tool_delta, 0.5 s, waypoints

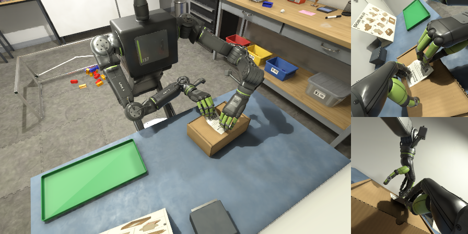R 143 641 597, 41 62 -67, 32 -78 -53, 0, tips 14 40 123, 22 50 125, 4 53 124, -12 48 121, -27 50 110. L 218 646 560, 10 99 10, 73 -14 67, 71, tips 15 -4 124, 21 -90 126, 4 -89 126, -12 -90 122, -27 -88 110. Base. Camera 760, -3 74 67, 100 4 0

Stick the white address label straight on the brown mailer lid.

R501526493500500500501t502514495i499492496m501493496r500500500l500500500 L500500500500500500501t500500500i500500500m500500500r500499500l500496499 B500500500
